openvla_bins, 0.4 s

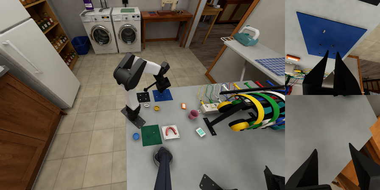R 583 319 397, 61 13 78, 79 -12 -60, 75. L 148 -29 778, 47 49 74, -14 -78 61, 19. Camera 1397, 0 -61 -80

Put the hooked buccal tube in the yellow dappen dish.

128 128 128 128 128 128 255 136 135 139 131 131 126 65
